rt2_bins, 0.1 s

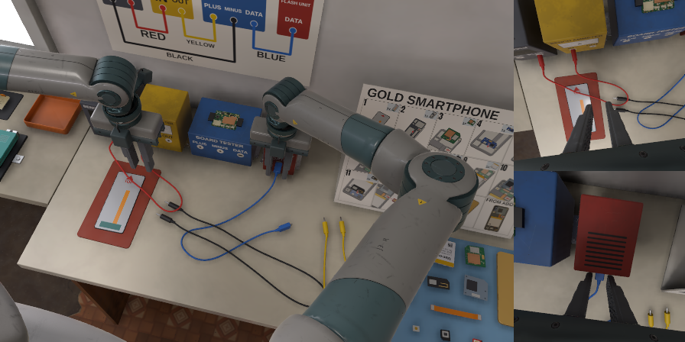R 650 -170 53, 0 0 -100, -1 -100 0, 28. L 546 119 135, 0 0 -100, 0 -100 0, 25. Base. Camera 62 -233 985, 52 10 -85, 23 -97 2

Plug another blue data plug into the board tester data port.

0 126 128 133 128 128 128 199 128 128 128 128 128 128 205 128 128 128
